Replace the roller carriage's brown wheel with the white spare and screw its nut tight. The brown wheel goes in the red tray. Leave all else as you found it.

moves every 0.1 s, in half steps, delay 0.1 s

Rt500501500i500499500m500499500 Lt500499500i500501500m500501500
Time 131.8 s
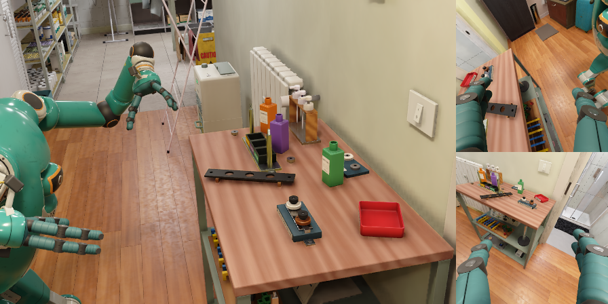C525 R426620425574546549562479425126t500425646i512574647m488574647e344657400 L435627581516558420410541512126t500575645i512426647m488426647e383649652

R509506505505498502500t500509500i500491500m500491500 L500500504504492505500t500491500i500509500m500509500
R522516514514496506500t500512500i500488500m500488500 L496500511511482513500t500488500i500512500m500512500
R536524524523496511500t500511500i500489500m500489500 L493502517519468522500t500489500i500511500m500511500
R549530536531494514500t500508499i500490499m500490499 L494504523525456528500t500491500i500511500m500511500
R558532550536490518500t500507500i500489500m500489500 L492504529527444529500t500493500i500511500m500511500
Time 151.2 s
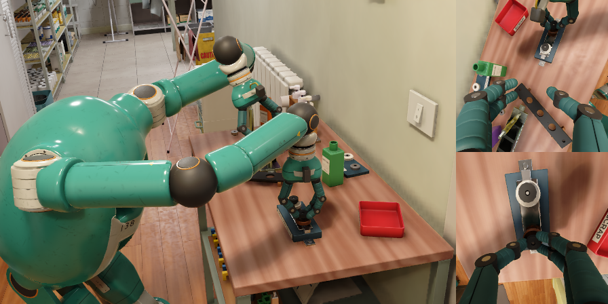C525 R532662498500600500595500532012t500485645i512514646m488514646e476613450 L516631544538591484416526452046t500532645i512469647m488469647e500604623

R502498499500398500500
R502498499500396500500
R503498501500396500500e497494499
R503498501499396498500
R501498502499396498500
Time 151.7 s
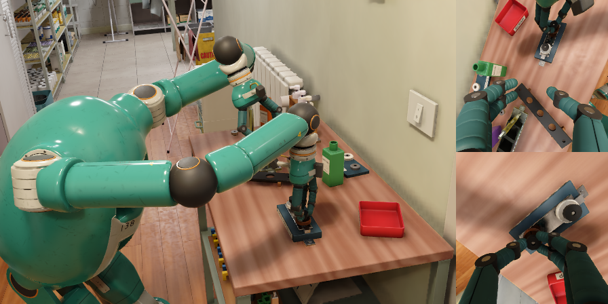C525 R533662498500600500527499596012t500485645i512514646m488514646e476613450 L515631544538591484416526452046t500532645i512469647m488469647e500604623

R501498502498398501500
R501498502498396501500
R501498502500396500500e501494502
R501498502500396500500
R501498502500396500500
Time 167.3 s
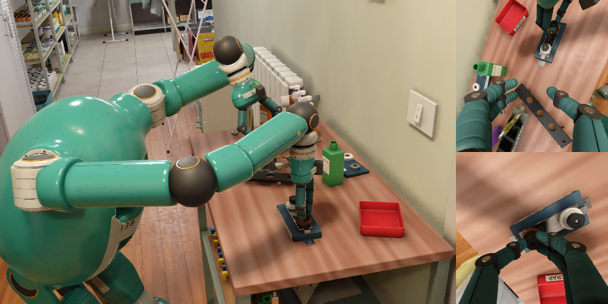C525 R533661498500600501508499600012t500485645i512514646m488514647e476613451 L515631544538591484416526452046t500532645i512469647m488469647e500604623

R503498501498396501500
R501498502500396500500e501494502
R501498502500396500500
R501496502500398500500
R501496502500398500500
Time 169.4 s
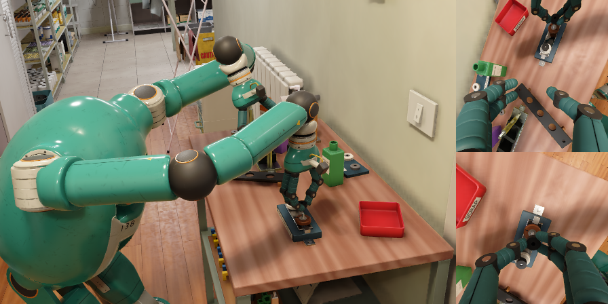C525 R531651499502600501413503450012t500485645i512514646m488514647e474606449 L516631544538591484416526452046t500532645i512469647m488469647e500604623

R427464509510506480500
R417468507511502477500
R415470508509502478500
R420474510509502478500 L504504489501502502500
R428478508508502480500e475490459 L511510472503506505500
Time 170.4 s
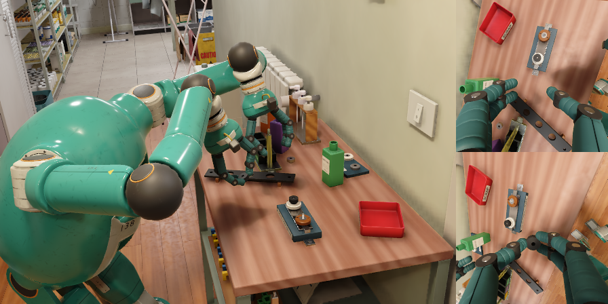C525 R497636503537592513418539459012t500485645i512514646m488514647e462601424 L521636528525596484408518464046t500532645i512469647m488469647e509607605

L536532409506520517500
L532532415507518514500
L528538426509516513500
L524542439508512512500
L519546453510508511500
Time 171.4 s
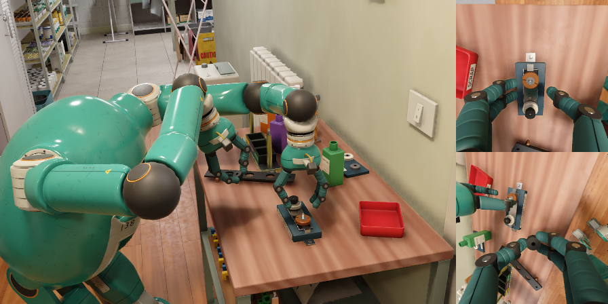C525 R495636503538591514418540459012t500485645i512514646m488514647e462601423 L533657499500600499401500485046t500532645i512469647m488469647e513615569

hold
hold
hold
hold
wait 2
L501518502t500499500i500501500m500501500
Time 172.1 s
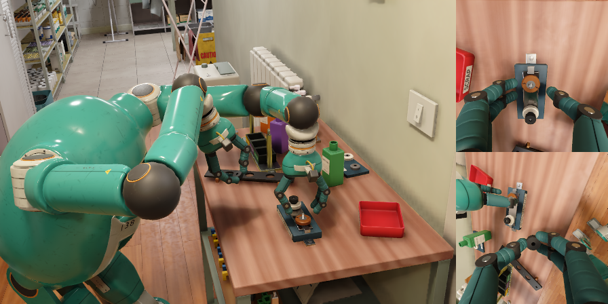C525 R495636503538591514418540459012t500485645i512514646m488514647e462601423 L533659498501600500401501485046t500532645i512469647m488469647e513615569

L501534502499500503500t500495499i500505499m500505499
L501534502t500498500i500502500m500502500
L501526502t500494499i500505499m500505499
L500514500t500501500i500499500m500499500
L500504500i500499500m500499500
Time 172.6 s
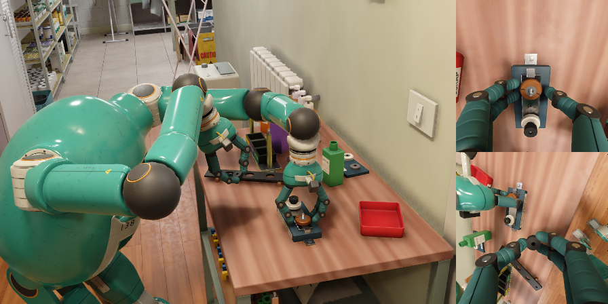C525 R495636503538591514418540459012t500485645i512514646m488514647e462601423 L533666499499600500401499485038t500528645i512473646m488473646e513619570

hold
Lt500497500i500504500m500504500
hold
Li500505500m500505500
Lt500496500i500505500m500505500
Ri500487495m500485493 Li500504500m500504500
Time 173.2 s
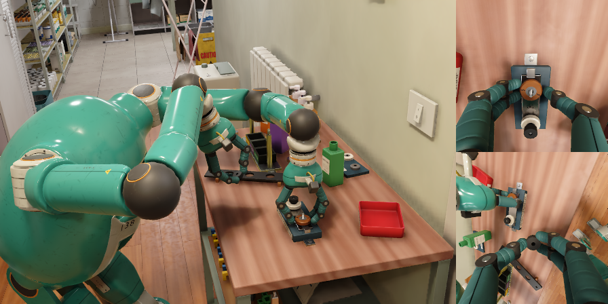C525 R495636503538591514418540459012t500485645i512514646m488514647e462601423 L533666499499600500401499485033t500526645i512476647m488476646e513619570

Lt500496501i500499500m500500501
Lt500498499i500503499m500502499
Lt500492498i500507498m500507498
Lt500487495i500513496m500513496
Lt500486495i500513496
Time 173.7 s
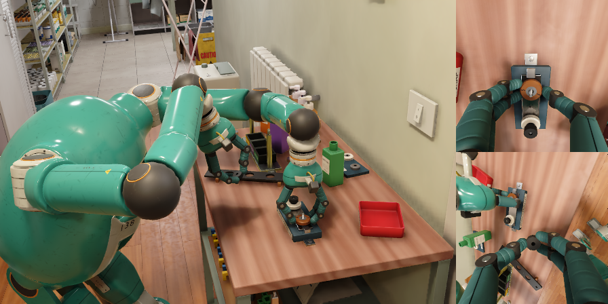C525 R495636503538591514418540459012t500485645i512514646m488514646e462601423 L533666499499600500401499485029t500524645i512477646m488478646e513619570

Lt500485495i500513496m500513496
hold
hold
L500484500
L500464500
L502444499
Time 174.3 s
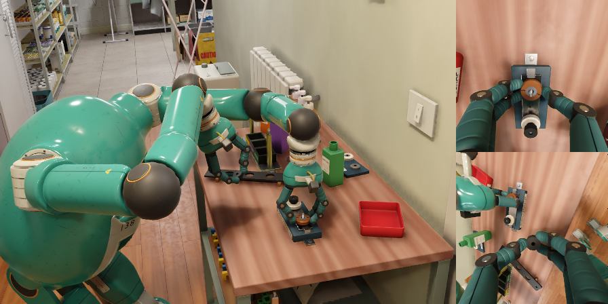C525 R495636503538591514418540459012t500485645i512514646m488514646e462601423 L533664499499600500401499485028t500523645i512478646m488478646e513617569

L507436501498496496500e498448501
L527446505493488490500e499452512
L547462510487480486500e501474524
L558478509483476484500
L563490509482474482500
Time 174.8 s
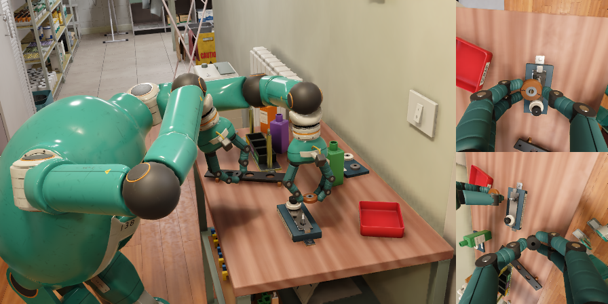C525 R495636503538591514418540459012t500485645i512514646m488514646e462601423 L540650500508599493404506474028t500523645i512478646m488478646e513609574

L565494510482474482500
L568496511483472484500
L571500510481470489500
L574508510480470492500
L572512511480472496500
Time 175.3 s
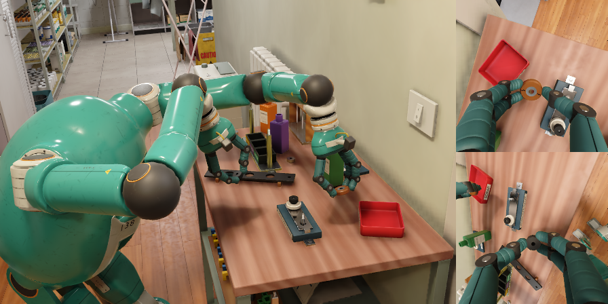C525 R495636503538591514418540459012t500485645i512514646m488514646e462601423 L559650502524595481415511448028t500523645i512478646m488478646e514611579

L567514510482476500500
L561524506486478503500
L553532503491480504500
L539538499495486504500
L525540497500492504500
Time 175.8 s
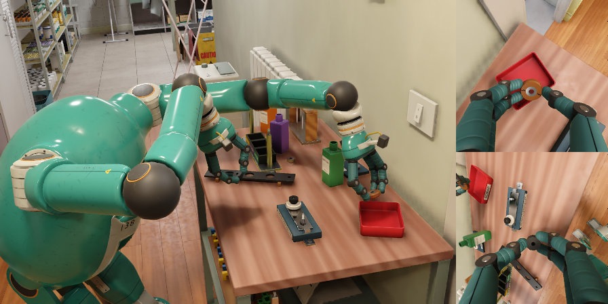C525 R495636503538591514418540459012t500485645i512514646m488514646e462601423 L576656504527593475428502430028t500523645i512478646m488478646e514615575

L514536497503496505500
L507530496
L504516498503500501500
hold
L500498500
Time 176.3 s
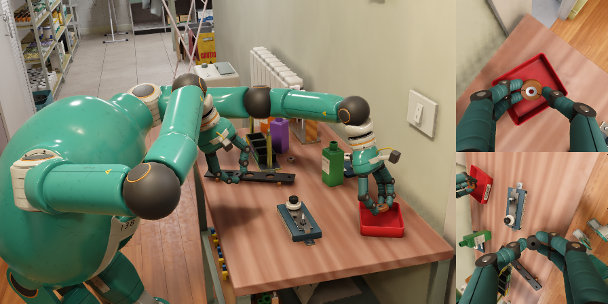C525 R495636503538591514418540459012t500485645i512514646m488514646e462601423 L579663503525594477430501429028t500523645i512478646m488478646e514618570

hold
hold
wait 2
L501512497
L503524496
L505530497
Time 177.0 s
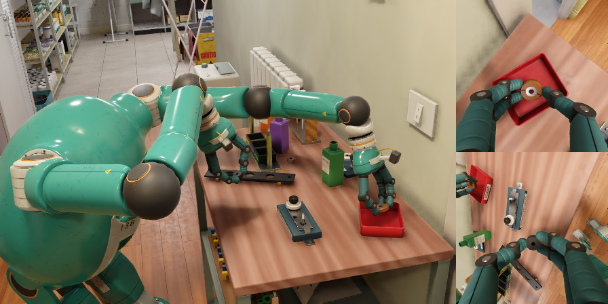C525 R495636503538591514418540459012t500485645i512514646m488514646e462601423 L579665503525594477430501429028t500523645i512478646m488478646e513619570

L505526497
L504522498
L502516499t500489497i500509498m500509498
L502508499t500496499i500503499m500503499
Lt500501500i500499500m500499500
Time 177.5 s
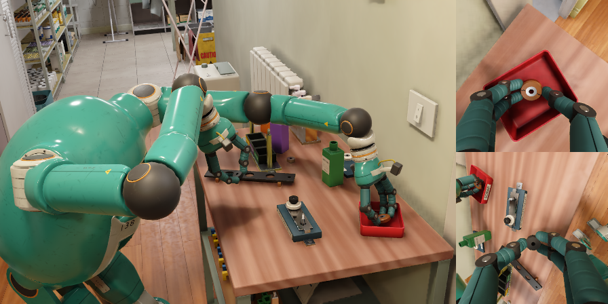C525 R495636503538591514418540459012t500485645i512514646m488514646e462601423 L580671503525594477430501429029t500524645i512478646m488478646e513621569

Lt500502500i500498500m500498500
R500500500 L500502500i500498500m500497500
hold
hold
hold
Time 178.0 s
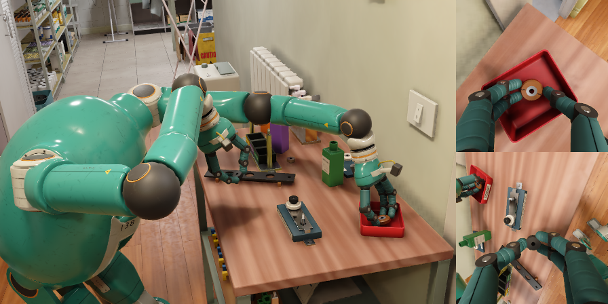C525 R495636503538591514418540459012t500485645i512514646m488514646e462601423 L580671502525594477430501429033t500526645i512475646m488477646e513621569

Lm500498501
hold
L500498500m500497501
L499486503497500499500
Rt500519491m500486494 L499468503
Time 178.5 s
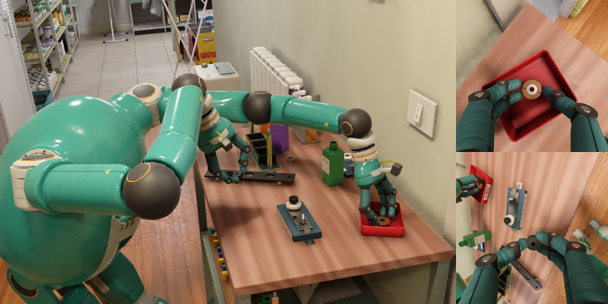C525 R495636503538591514418540459012t500485645i512514646m488514646e462601423 L580670503525594477430501429034t500526645i512475646m488475647e513621570

L495448504497500499500i500499500
L493432504498500496500t500504500i500495500m500496500
L492418506498500496500t500506500i500494500m500495500
L493408512498502496500
L494406529502502495500
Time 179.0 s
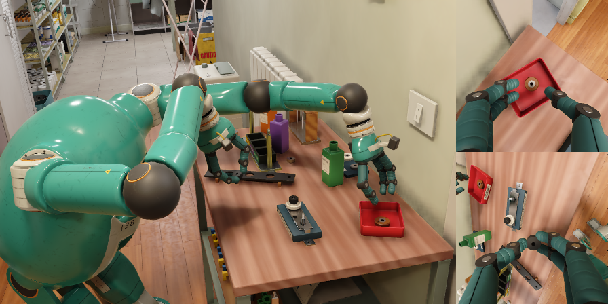C525 R495636503538591514418540459012t500485645i512514646m488514646e462601423 L579650505528593475430502429044t500531645i512470646m488470647e514612574

L494412547505504493500
L496426569512504492500
L497440584518506491500
L498456592518508491500
L500468596516508492500
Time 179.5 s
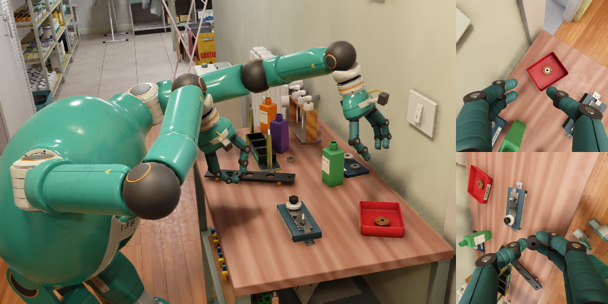C525 R495636503538591514418540459012t500485645i512514646m488514646e462601423 L578631524535592484427516433046t500532645i512469646m488469647e512602587

L501480602516508492500
L499490603514510493500
L500496605513510494500
L500500605513510494500
L499508603513510498500
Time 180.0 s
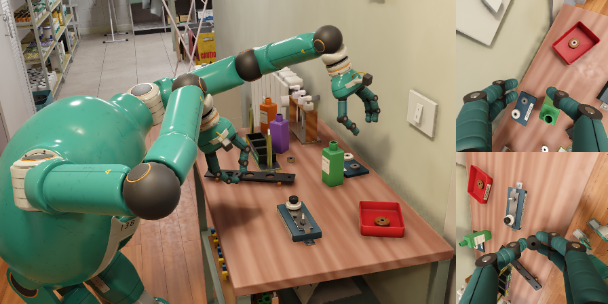C525 R495636503538591514418540459012t500485645i512514646m488514646e462601423 L578628553540591493423529443046t500532645i512469646m488469647e507601608

L500516600510510506500
L502526599511512517500
L505534596510512524500
L506542584508510530500
L504548576509508531500
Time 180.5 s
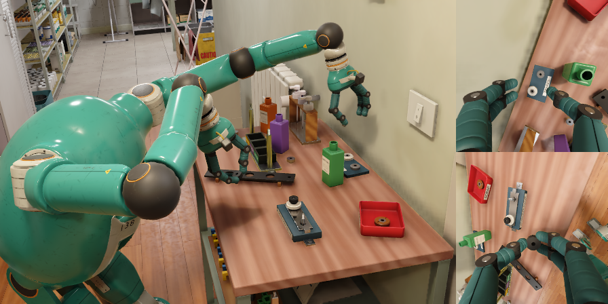C525 R495636503538591514418540459012t500485645i512514646m488514646e462601423 L578636580523597497413520454046t500532645i512469646m488469647e503603617

L503562556507506528500
L503572538504504522500
L502572521502504517500
L502568508501502511500
L501558502501500506500
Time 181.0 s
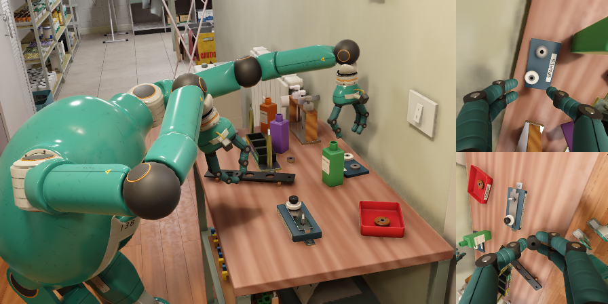C525 R495636503538591514418540459012t500485645i512514646m488514646e462601423 L578654589504600500409503458046t500532645i512469646m488469647e506609613

L500550500500500504500
L502538499500500504500
L502528499
L500516500
hold
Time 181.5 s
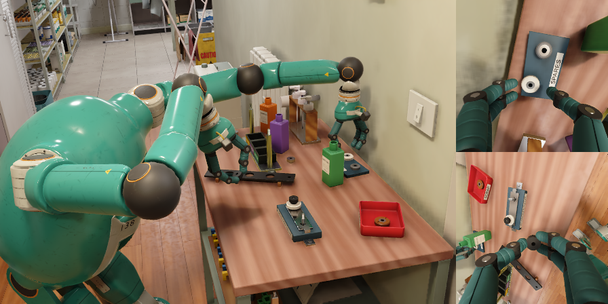C525 R495636503538591514418540459012t500485645i512514646m488514646e462601423 L578664589500600500409500458046t500532645i512469646m488469647e507613612

hold
hold
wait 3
L501516502t500498500i500501500m500502500
L501530502499498503500t500493499i500505499m500506499
L501532502t500497500i500502500m500503500
